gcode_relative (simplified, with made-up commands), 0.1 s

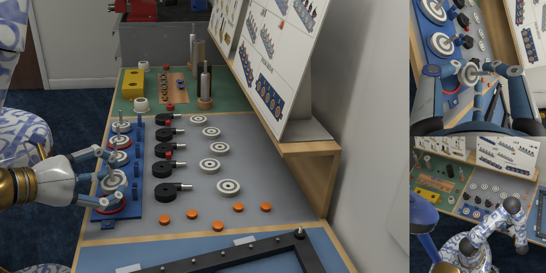R 391 -140 80, 78 55 -31, 63 -61 48, 42, tips 0 -33 147, 16 9 142, -30 19 147. Base. Camera 490 -719 479, 12 86 -49, 99 -13 1

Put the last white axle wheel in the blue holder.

G91 G1 X-1.2 Y-0.8 Z-0.6 A0.0 B0.0 C0.0 S25.8
M100 (thumb) 0.0 -1.6 -0.1
M100 (index) 4.3 2.5 2.0
M100 (middle) -2.8 1.3 0.9
